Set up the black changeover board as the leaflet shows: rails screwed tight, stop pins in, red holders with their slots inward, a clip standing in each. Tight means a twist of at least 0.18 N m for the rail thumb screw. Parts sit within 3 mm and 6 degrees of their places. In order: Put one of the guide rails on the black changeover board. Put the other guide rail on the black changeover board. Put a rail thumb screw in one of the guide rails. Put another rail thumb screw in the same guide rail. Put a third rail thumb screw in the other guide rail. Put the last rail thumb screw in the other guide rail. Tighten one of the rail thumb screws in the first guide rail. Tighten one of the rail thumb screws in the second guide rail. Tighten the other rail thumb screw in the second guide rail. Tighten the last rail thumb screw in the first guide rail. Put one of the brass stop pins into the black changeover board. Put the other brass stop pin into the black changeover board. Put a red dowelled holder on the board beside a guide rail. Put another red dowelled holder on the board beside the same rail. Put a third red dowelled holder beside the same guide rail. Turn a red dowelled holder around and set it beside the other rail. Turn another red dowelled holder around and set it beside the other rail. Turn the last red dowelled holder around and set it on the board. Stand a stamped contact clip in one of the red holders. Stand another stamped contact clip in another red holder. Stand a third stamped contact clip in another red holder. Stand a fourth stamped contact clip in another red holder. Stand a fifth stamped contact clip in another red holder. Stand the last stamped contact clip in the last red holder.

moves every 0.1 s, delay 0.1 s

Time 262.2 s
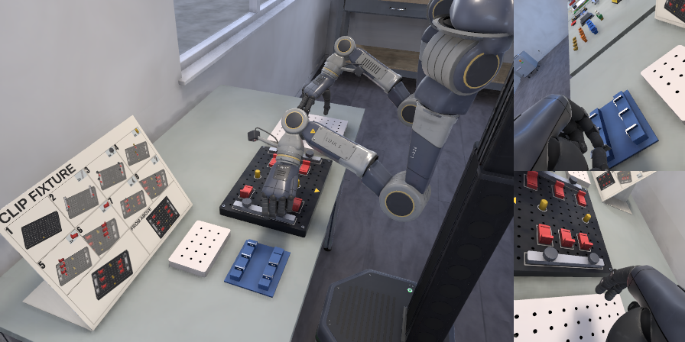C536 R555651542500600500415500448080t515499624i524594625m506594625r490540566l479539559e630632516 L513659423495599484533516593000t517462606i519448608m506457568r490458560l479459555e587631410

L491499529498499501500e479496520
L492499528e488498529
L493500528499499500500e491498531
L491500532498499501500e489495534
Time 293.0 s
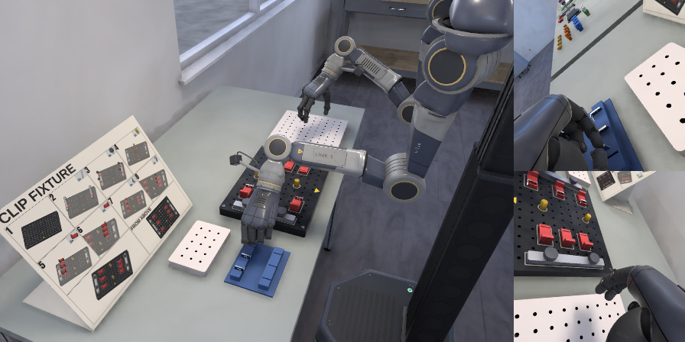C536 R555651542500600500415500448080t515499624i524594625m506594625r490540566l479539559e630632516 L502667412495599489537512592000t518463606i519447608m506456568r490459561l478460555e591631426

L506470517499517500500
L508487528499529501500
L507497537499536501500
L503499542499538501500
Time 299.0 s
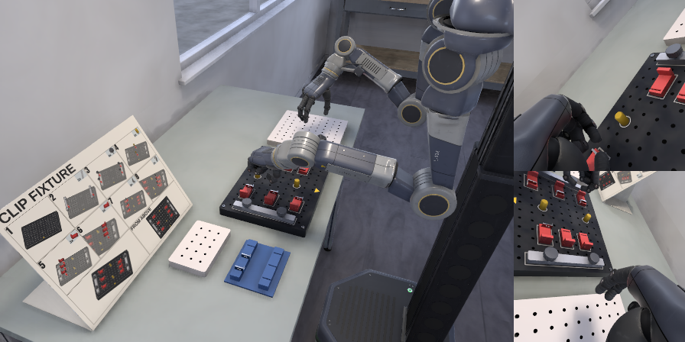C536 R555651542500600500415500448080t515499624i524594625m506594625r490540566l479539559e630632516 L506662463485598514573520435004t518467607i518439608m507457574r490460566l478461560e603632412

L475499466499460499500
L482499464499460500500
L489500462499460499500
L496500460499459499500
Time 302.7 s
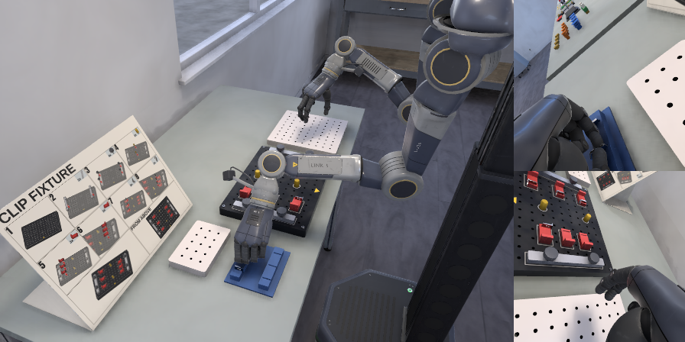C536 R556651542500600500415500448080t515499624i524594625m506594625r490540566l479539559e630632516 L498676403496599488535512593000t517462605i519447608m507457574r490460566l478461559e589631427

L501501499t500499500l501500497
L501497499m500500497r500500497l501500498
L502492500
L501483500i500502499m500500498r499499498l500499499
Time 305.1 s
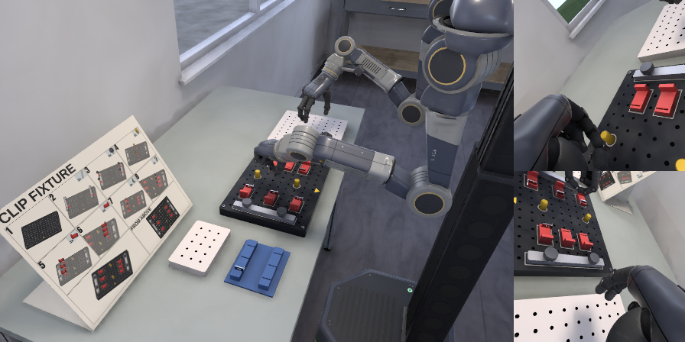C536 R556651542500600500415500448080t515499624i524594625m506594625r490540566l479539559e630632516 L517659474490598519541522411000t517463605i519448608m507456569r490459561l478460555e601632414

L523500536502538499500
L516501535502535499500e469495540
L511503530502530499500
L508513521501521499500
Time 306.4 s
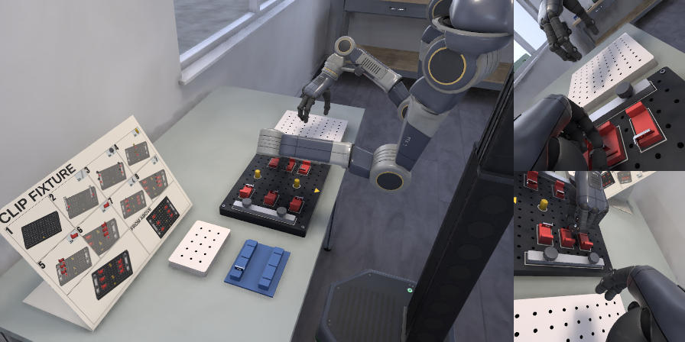C536 R556651542500600500415500448080t515499624i524594625m506594625r490540566l479539559e630632516 L528670494507597525473526407000t517463605i519448608m507456569r490459561l478460555e585629432

L503504498
L502503499
L502503499
L501503499
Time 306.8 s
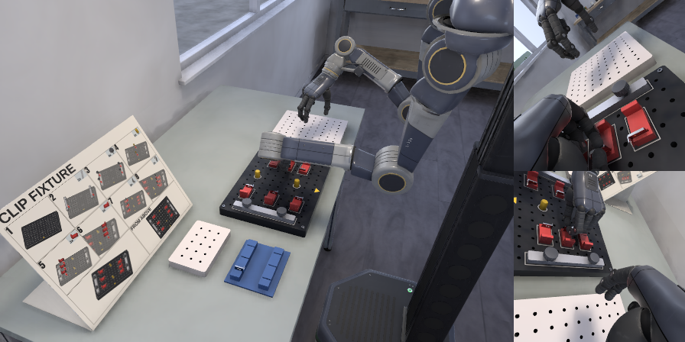C536 R556651542500600500415500448080t515499624i524594625m506594625r490540566l479539559e630632516 L529672494507597525475526407000t517463605i519448608m507456569r490459561l478460555e586630432

hold
hold
Lt501498499
hold
hold
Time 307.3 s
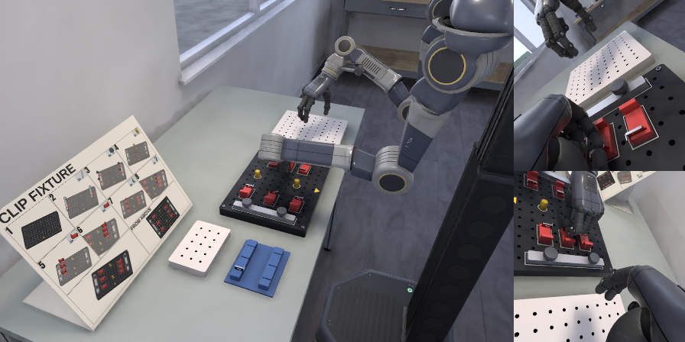C536 R556651542500600500415500448080t515499624i524594625m506594625r490540566l479539559e630632516 L529672494507597525475526407000t517463605i519448608m507456569r490459561l478460555e586630431

L501501500
Li500501500
Lt500499500
L501500499t500501500i500499500
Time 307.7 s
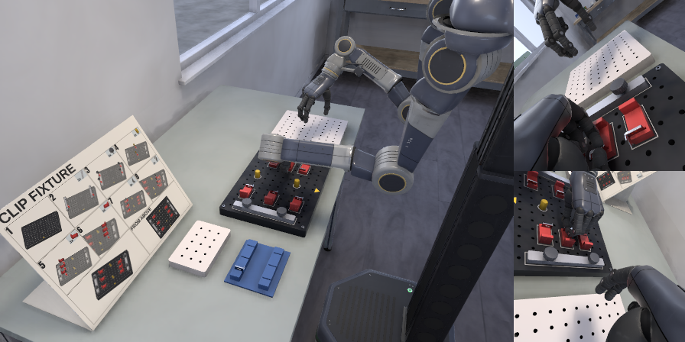C536 R556651542500600500415500448080t515499624i524594625m506594625r490540566l479539559e630632516 L529673494507597525475526407000t518463605i519448608m507456569r490459561l478460555e586630431

Lt500503500i500498499
Lt500504500i500496499
Lt500505500i499496500
Lt500502500i499494500m500500502r500500502l500500502
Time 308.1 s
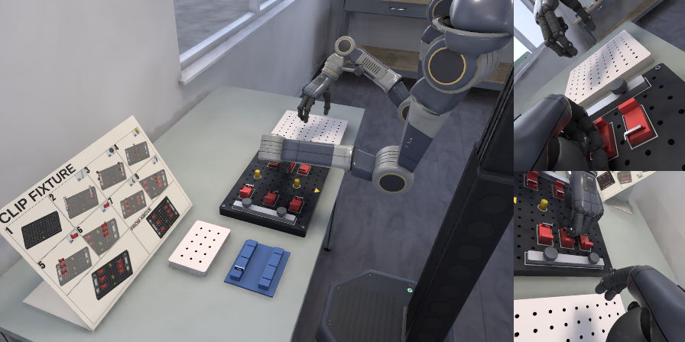C536 R556651542500600500415500448080t515499624i524594625m506594625r490540566l479539559e630632516 L529673494507597525475526407000t518466605i519445607m507456569r490459561l478460555e587630431

Lt500500501r500501503l500501502
L501498499l501501503
L501493499m499500502r500500502
L501486499500499500500m499500502r500500502l501500502
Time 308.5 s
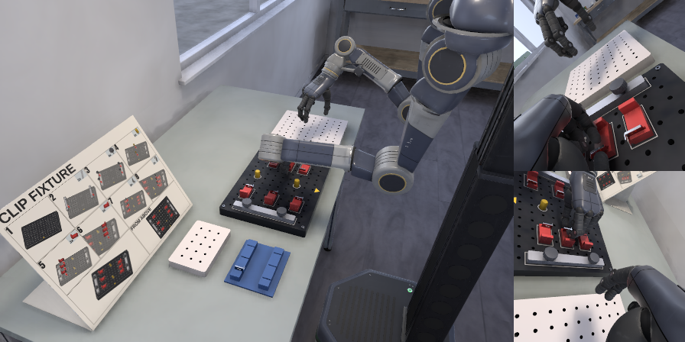C536 R556651542500600500415500448080t515499624i524594625m506594625r490540566l479539559e630632516 L529673494507597525475526407003t518467606i518440607m507456571r490460563l478461557e587630431

L500476496500496501500m500500502r500500502
L498471490499492500500m500500502l500500501
L494480478499482500500m500500502
L490492468499473500500
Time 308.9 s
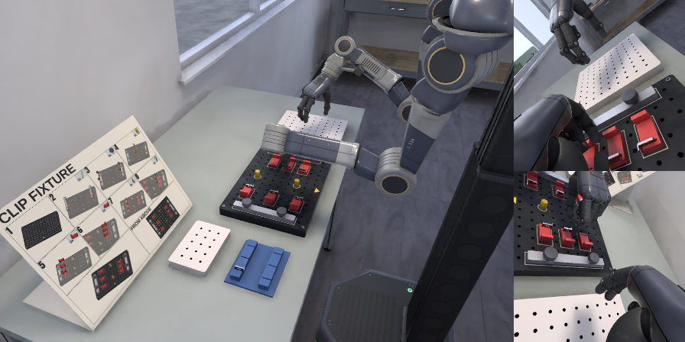C536 R556651542500600500415500448080t515499624i524594625m506594625r490540566l479539559e630632516 L529663492505597525481525405004t518467606i518439607m506457573r490460566l479461559e588630430

L484498461499466500500
L477500459498462500500
L470500461498462500500
L464500464499464500500
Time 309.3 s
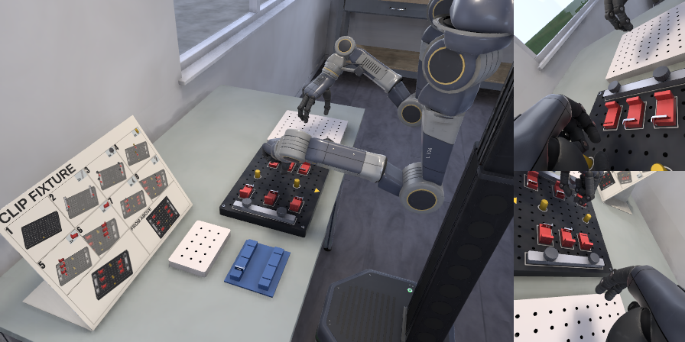C536 R556651541500600500415500448080t515499624i524594625m506594625r490540566l479539559e630632516 L519661474492597521535522409004t518467606i518439607m506457574r490460566l479461559e601632414

L463500464499463499500
L465500462498462499500
L469500460498461499500
L474499458498460499500
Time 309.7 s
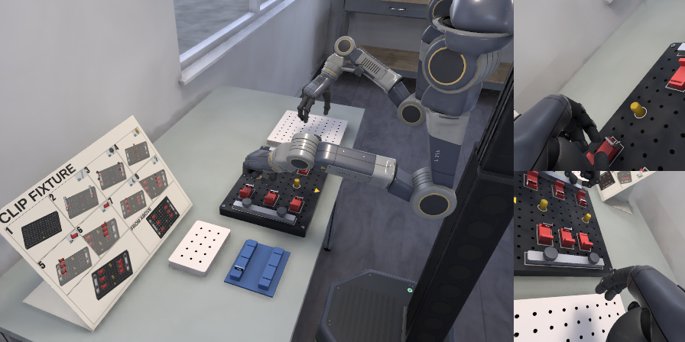C536 R555651542500600500415500448080t515499624i524594625m506594625r490540566l479539559e630632516 L505661459485598514575520437004t518467606i518439607m506457574r490460566l479461559e603632413

L481499456498460499500
L488500455499460499500
L495500453499459499500
L500500451499459498500
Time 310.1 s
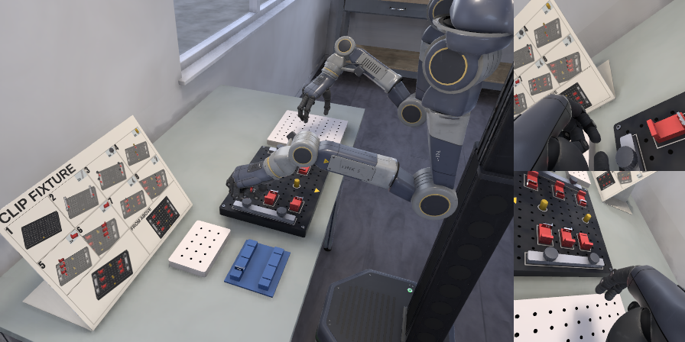C536 R556651542500600500415500448080t515499624i524594625m506594625r490540566l479539559e630632516 L495661437483598501598517498004t518467606i518439607m506457574r490460566l479461559e603632412

L507500450499461498500
L511500449500461498500
L508500449500460498500
L502500451500460498500
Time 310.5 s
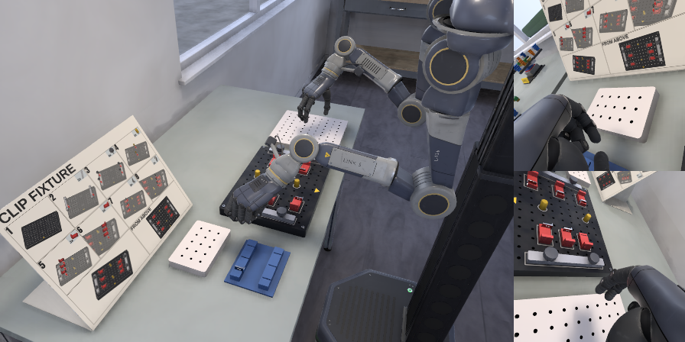C536 R556651542500600500415500448080t515499624i524594625m506594625r490540566l479539559e630632516 L498661418486599494586515548003t518466606i518439607m506457574r490460566l479461559e602632413

L496501456500463498500e468499534
L492503462500467498500
L493513474500476498500
L495522483500485499500
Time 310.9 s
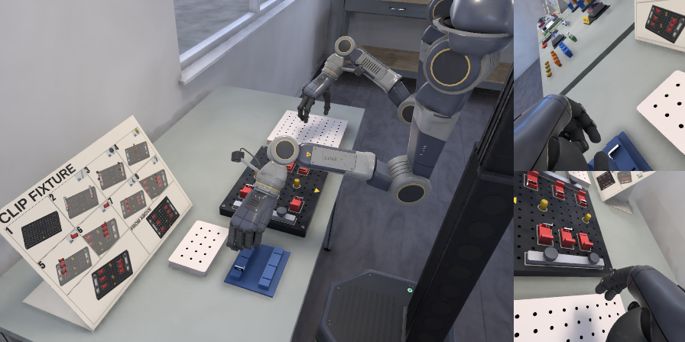C536 R555651542500600500415500448080t515499624i524594625m506594625r490540566l479539559e630632516 L496662398493599489548513587003t518466606i518439607m506457574r490460566l479461559e590631426

L499523491500493500500
L501517497500498500500
L502509499
hold
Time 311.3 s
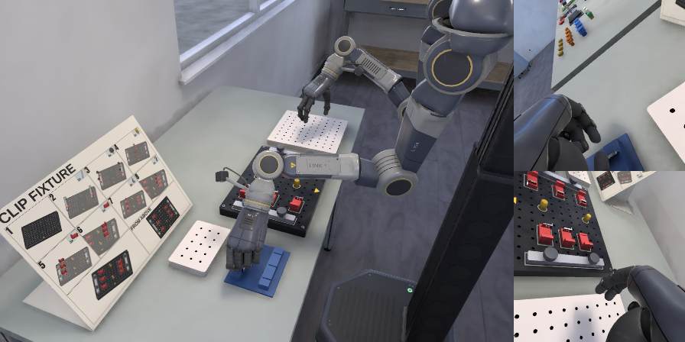C536 R556651542500600500415500448080t515499624i524594625m506594625r490540566l479539559e630632516 L495671393495599489535512593003t518466606i518439607m506457574r490460566l479461559e586630429

hold
hold
L500503501
L501506501
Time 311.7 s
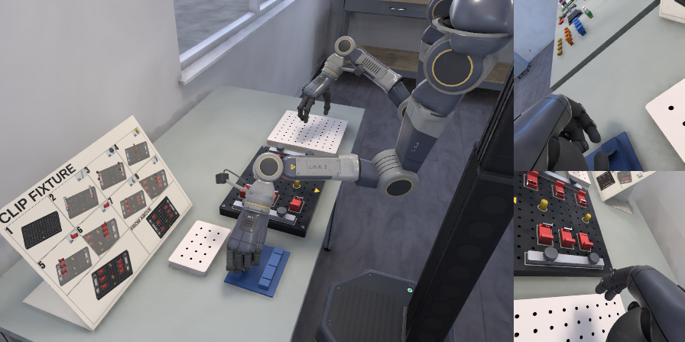C536 R555651542500600500415500448080t515499624i524594625m506594625r490540566l479539559e630632516 L495672393496599488535513593003t518466606i518439607m506457574r490460566l479461559e586630429

L501508500
L501509500
L501508500
L501506500
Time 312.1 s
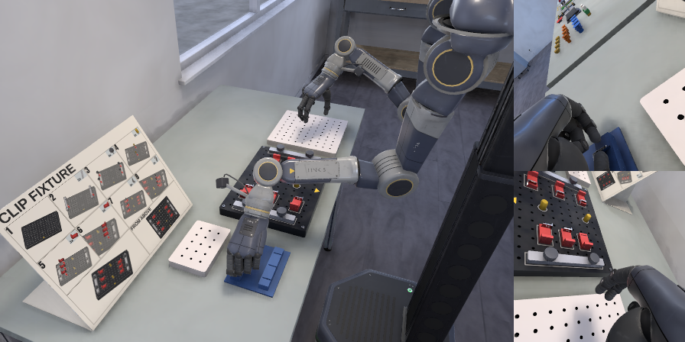C536 R555651542500600500415500448080t515499624i524594625m506594625r490540566l479539559e630632516 L495676394496599488535512593003t518466606i518439607m506457574r490460566l479461559e586630428

L501504499
hold
L501502499t500501501
Lt500497501i500504500
Lt500496501
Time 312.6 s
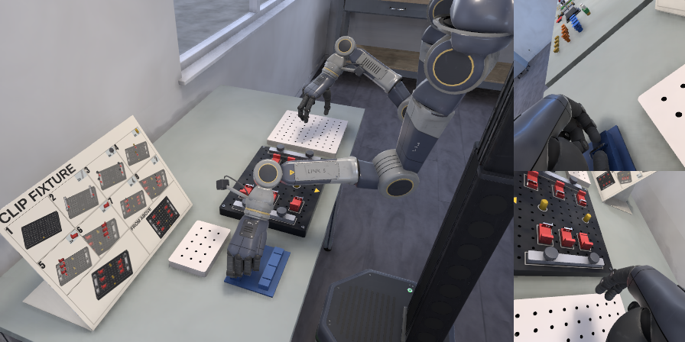C536 R556651542500600500415500448080t515499624i524594625m506594625r490540566l479539559e630632516 L495676394495599488535513593003t517466605i518439607m506457574r490460566l479461559e586630428

Li500504500
Li500505500
hold
Lt500499501i500505500
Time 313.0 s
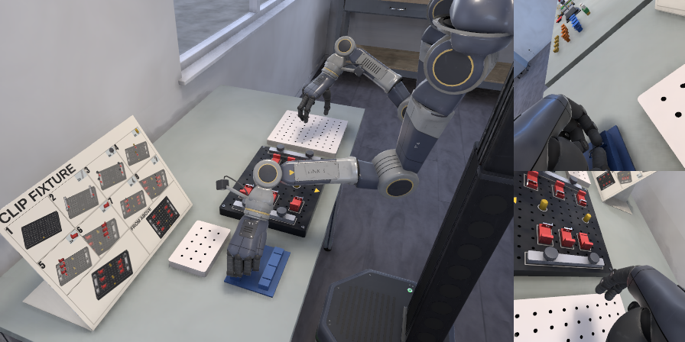C536 R556651542500600500415500448080t515499624i524594625m506594625r490540566l479539559e630632516 L495676394495599488535512593000t517462605i519444608m506457574r490460566l479461559e586630428

Lt500503501i500501500
Lt500501500i500501499m500500498r500500498l500500499
Lm500500497r500500497l501500498
Lt500499500i500503499m500500497l501500497
Lm500500497r500500497
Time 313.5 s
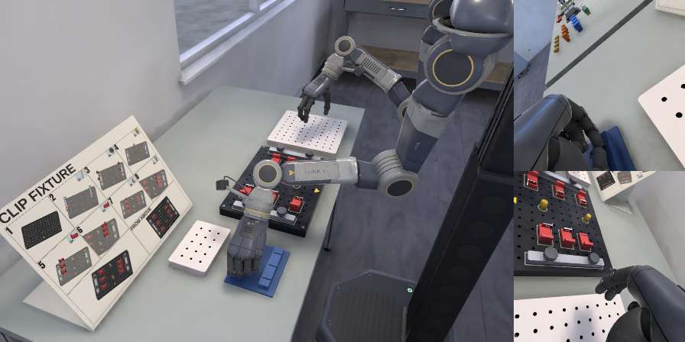C536 R556651542500600500415500448080t515499624i524594625m506594625r490540566l479539559e630632516 L495677394495599488535513593000t517462605i519446607m506457572r490460564l478461558e586630428

Lm500500497r500499498l500499498
L501497500r500499498
L501491500l500499499
L501482500t500498499
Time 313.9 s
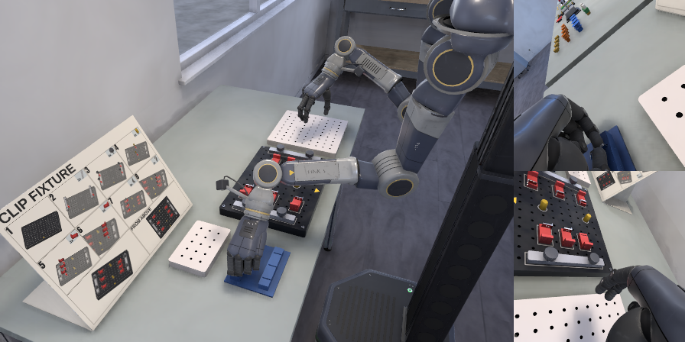C536 R555651542500600500415500448080t515499624i524594625m506594625r490540566l479539559e630632516 L495676394496599488535512593000t517462606i519447608m506457569r490459561l479460555e586630428

L502475501
L502466505500504500500
L503462511500510500500
L506475525499521500500
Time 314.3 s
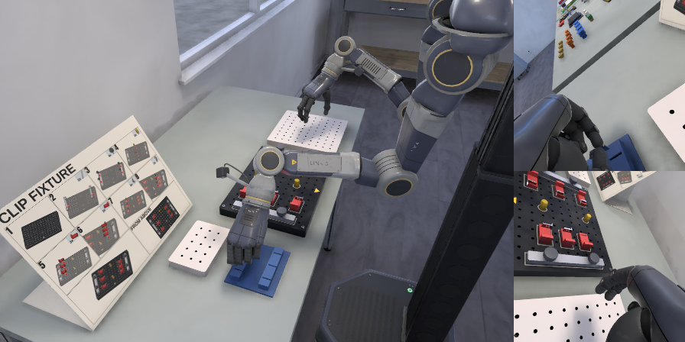C536 R555651542500600500415500448080t515499624i524594625m506594625r490540566l479539559e630632516 L495663395495599489540513591000t517462605i519447608m506457569r490459561l478460555e587631428

L509491537498531500500
L507499544499537501500
L502500548500539501500
L497500550500539501500
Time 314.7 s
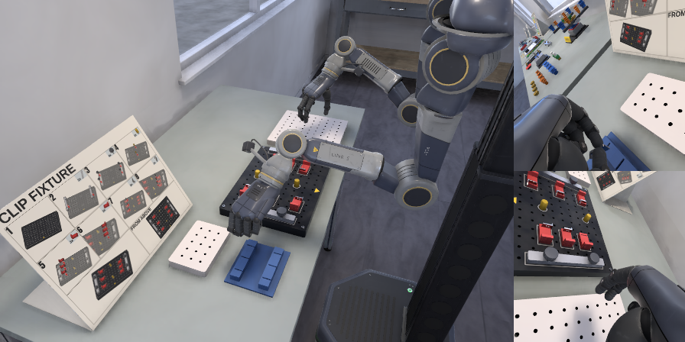C536 R556651542500600500415500448080t515499624i524594625m506594625r490540566l479539559e630632516 L497659412489599490577515562000t517462605i519447608m506457569r490459561l478460555e599632417

L494501551500539502500
L496501550500540502500
L500500549500540502500
L505499547501540503500
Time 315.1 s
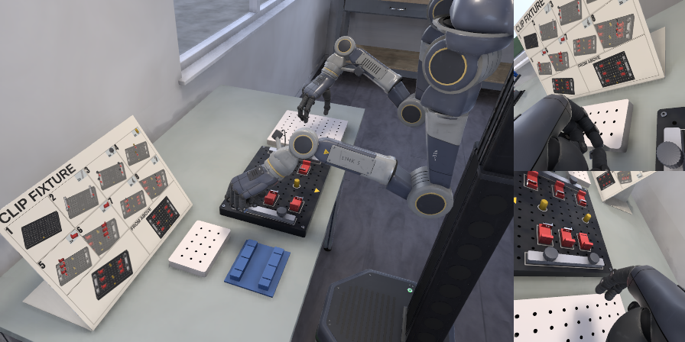C536 R555651542500600500415500448080t515499624i524594625m506594625r490540566l479539559e630632516 L495659435484599498598516507000t517462605i519447608m506457569r490459561l478460555e602632413

L511500545502540502500
L518500543502539502500
L523500542502539502500
L525500542502540501500
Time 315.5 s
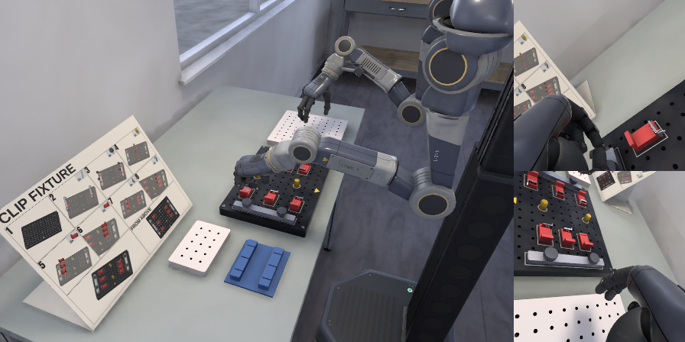C536 R556651542500600500415500448080t515499624i524594625m506594625r490540566l479539559e630632516 L500659453482598508588519457000t517462605i519447608m506457569r490459561l478460555e603632413

L523500543502540501500
L520500544503540501500
L516500544503540500500
L513500545502540500500e464494541
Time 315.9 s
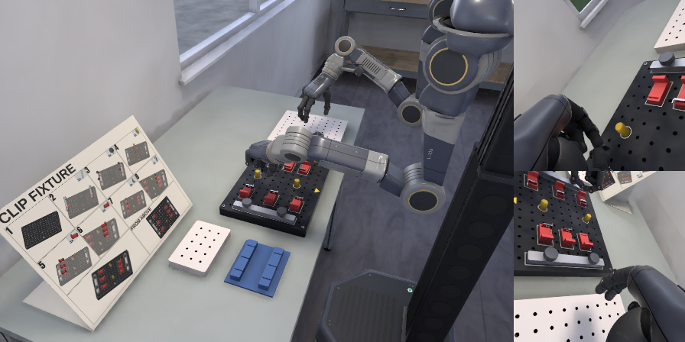C536 R556651542500600500415500448080t515499624i524594625m506594625r490540566l479539559e630632516 L510659472489598519547522415000t517462605i519447608m506457569r490459561l478460555e597632419

L510499545502539500500
L509500541502535499500
L507503533502529499500
L505512522502519500500
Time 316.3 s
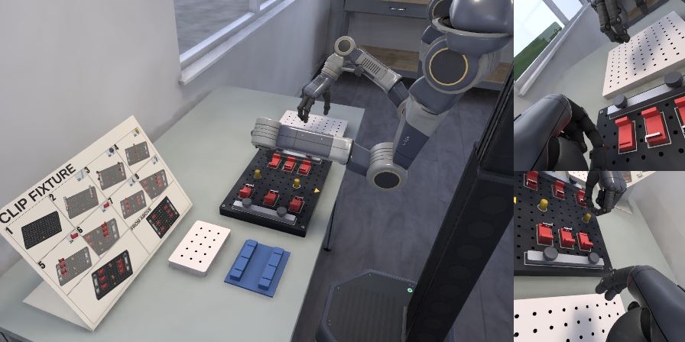C536 R555651542500600500415500448080t515499624i524594625m506594625r490540566l479539559e630632516 L515660492502597524493524403000t517462605i519447608m506457569r490459561l478460555e581628435

L503521512501510500500
L502522504500504500500
L500516500
L500508499
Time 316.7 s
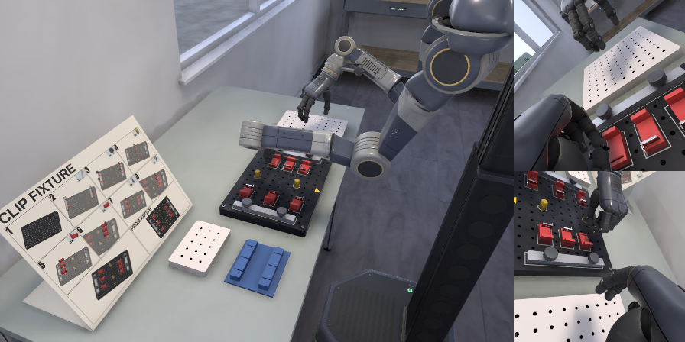C536 R556651542500600500415500448080t515499624i524594625m506594625r490540566l479539559e630632516 L517668499507597524473525407000t517462605i519447608m506457569r490459561l478460555e574625439

L501502499500500500500
L501500499
hold
hold
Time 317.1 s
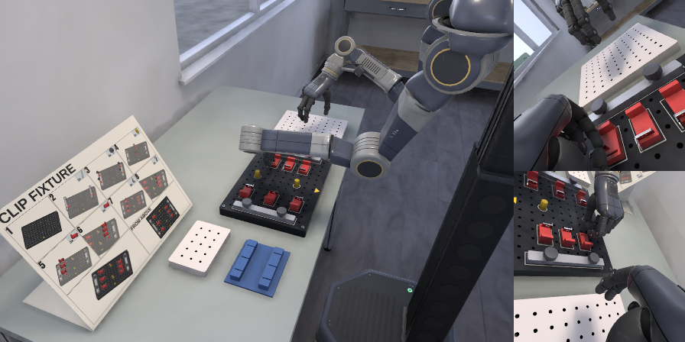C536 R556651542500600500415500448080t515499624i524594625m506594625r490540566l479539559e630632516 L517670499507597524473525407000t517462605i519447608m506457569r490459561l478460555e574625439

L502501498
L504503498501499500500t501498499
L503504498
L502504498
L501504499
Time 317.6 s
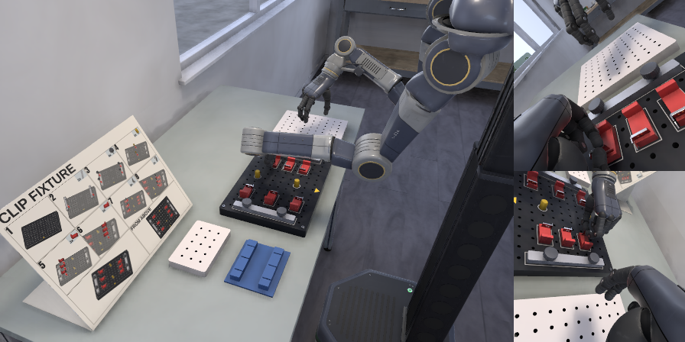C536 R556651542500600500415500448080t515499624i524594625m506594625r490540566l479539559e630632516 L517671498507597525474526407000t518462605i519447608m506457569r490459561l478460555e575626438

L501503499
hold
hold
hold
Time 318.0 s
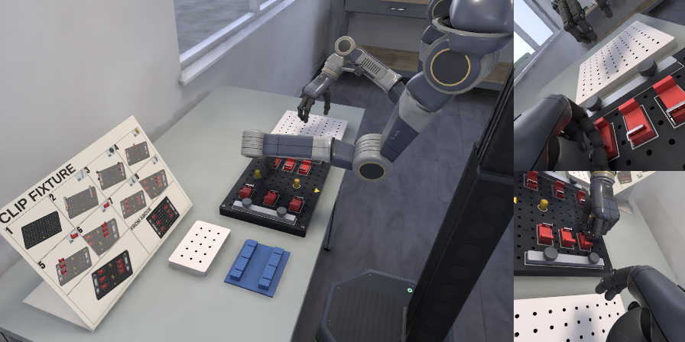C536 R556651542500600500415500448080t515499624i524594625m506594625r490540566l479539559e630632516 L518672498507596525474526407000t518462605i519447608m506457569r490459561l478460555e575626438

L501501500
Li500501500
Lt500499500
L501500499t500501500i500499500
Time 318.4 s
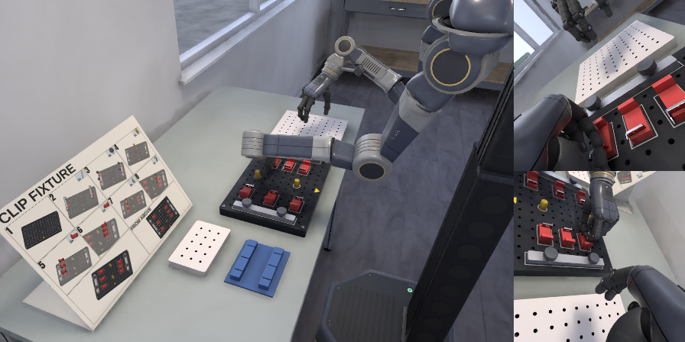C536 R556651542500600500415500448080t515499624i524594625m506594625r490540566l479539559e630632516 L518673498507596525474526407000t518462605i519447608m506457569r490459561l478460555e575626438

Lt500503500i500498499
Lt500504500i500496499
Lt500505502i499496500
Lt500503500
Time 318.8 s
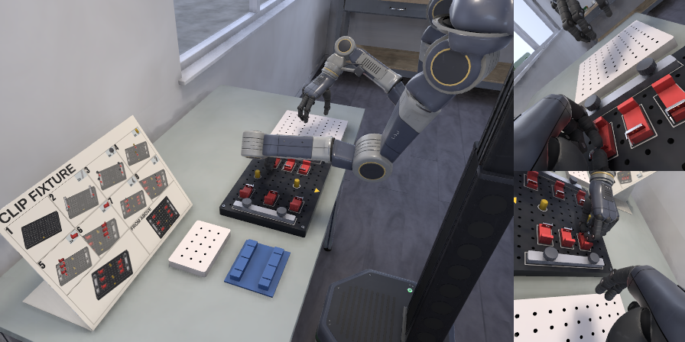C536 R556651542500600500415500448080t515499624i524594625m506594625r490540566l479539559e630632516 L518673498507596525474526407000t518465605i519444607m506457569r490459561l478460555e575626438

Lt500503501
L501499499t500501500i500497500m500500501r500500501l500500501
L501493499t500499500m500500502r500500502l500500502
L501486499t500499500l501501503
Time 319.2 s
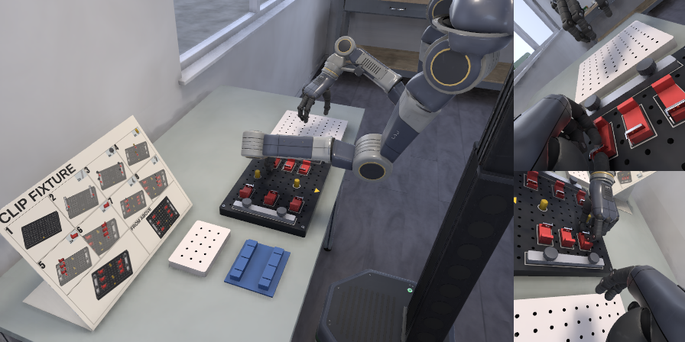C536 R555651542500600500415500448080t515499624i524594625m506594625r490540566l479539559e630632516 L518672498507596525474526407004t518467606i518440608m506457569r490459562l478460556e576626438

L501476498500499501500m500500502r500500502l501501503
L502468495499497501500t500504501i499495500m500500502r500500502
L503470487497492500500t499512501i498487500m500500502r500500502
L504477479496487500500t499513501i498487500m500500502r500500502l500500501
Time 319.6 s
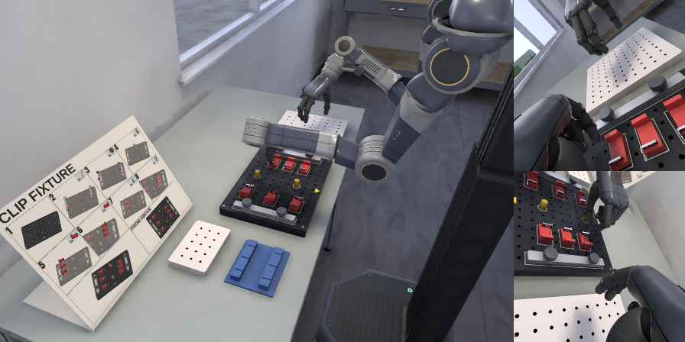C536 R556651542500600500415500448080t515499624i524594625m506594625r490540566l479539559e630632516 L518660495505597523480524405010t517471607i518435608m506457572r490459564l479461559e578627437

L504482474495484501500m500500502
L504485472494483500500t500504500r500501501
L504486473495484500500
L503487473495484500500
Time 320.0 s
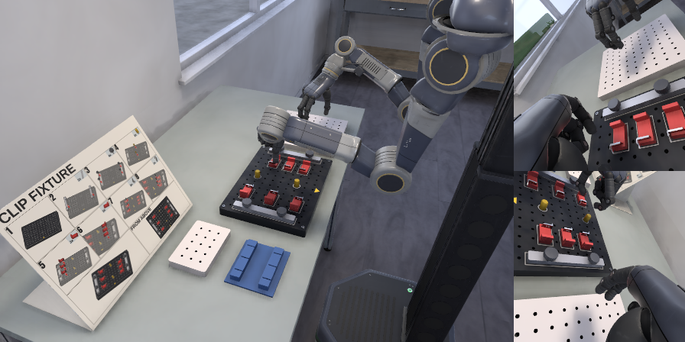C536 R556651542500600500415500448080t515499624i524594625m506594625r490540566l479539559e630632516 L519653483499599516504516401024t517480607i516426608m506457574r490460566l479461560e587630429

L503487473494483499500
L504486474494483498500
L504486474495484498500
L504487474495484498500
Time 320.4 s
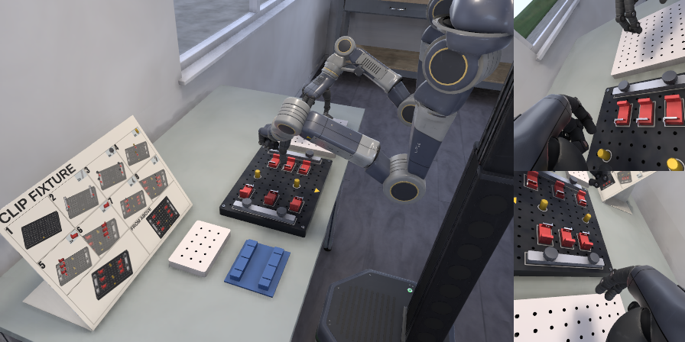C536 R556651542500600500415500448080t515499624i524594625m506594625r490540566l479539559e630632516 L520648473498600508527509404024t517480607i516426608m506457574r490460566l479461560e591631425

L503488474495484498500
L503488476495486498500
L502491483496490499500
L502495489498493499500
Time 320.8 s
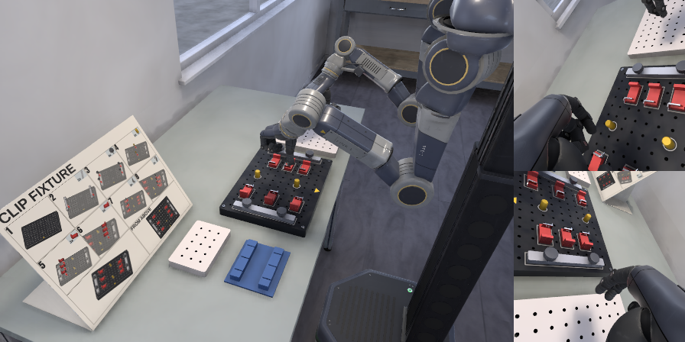C536 R556651542500600500415500448080t515499624i524594625m506594625r490540566l479539559e630632516 L521642461499600501549501413024t517480607i516426608m506457574r490460566l479461560e594632422

hold
L501499498
hold
hold
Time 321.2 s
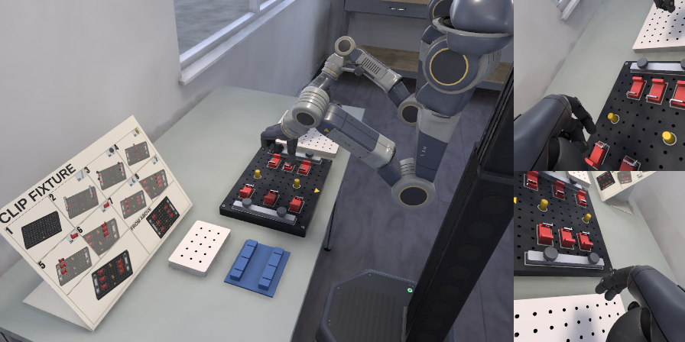C536 R555651542500600500415500448080t515499624i524594625m506594625r490540566l479539559e630632516 L522642460500600500552500415024t517480607i516426608m506457574r490460566l479461560e595632421

hold
hold
hold
hold
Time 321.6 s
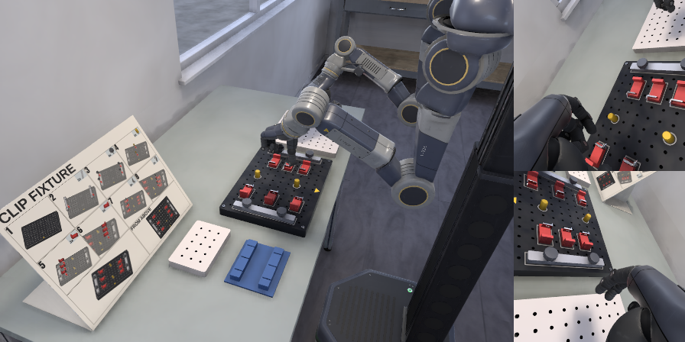C536 R556651542500600500415500448080t515499624i524594625m506594625r490540566l479539559e630632516 L522642460500600500552500414024t517480607i516426608m506457574r490460566l479461560e595632421

hold
